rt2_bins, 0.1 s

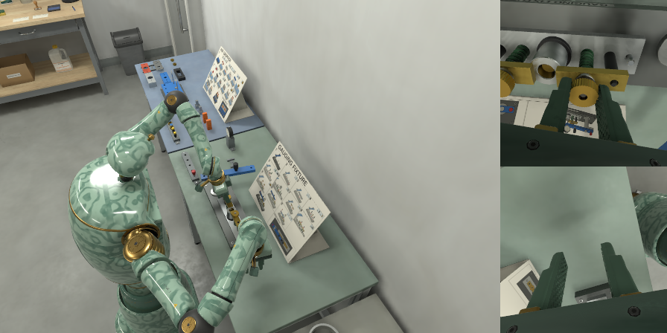R 392 -387 211, 0 0 -100, -99 13 0, 38. L 437 5 118, 24 -5 -97, 18 98 -1, 27. Base. Camera 182 -898 1252, 26 65 -71, 92 -39 -2

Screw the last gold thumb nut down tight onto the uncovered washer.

0 128 128 128 128 128 128 167 128 128 128 128 128 128 169 128 128 128
